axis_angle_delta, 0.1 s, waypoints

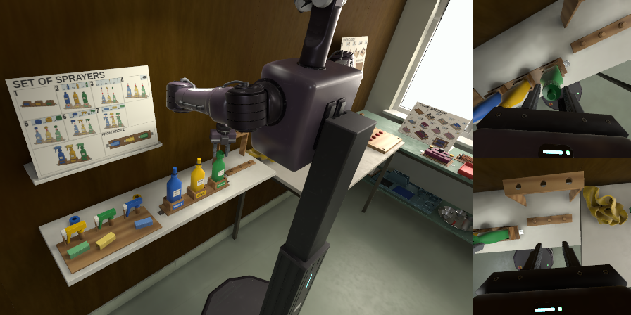R 413 -300 1052, 18 0 -98, -1 -100 0, 40. L 432 -73 993, 3 -2 -100, -51 -86 0, 46. Base. Camera -351 731 1691, 55 -65 -53, -70 -70 13

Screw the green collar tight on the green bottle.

right position: 0.0 0.1 0.0; rotation: -0.92 0.33 0.22 0.1
left position: 0.1 0.1 0.0; rotation: 0.51 0.86 0.05 1.5; gripper: 2.5
base: 0.0 0.0 0.0
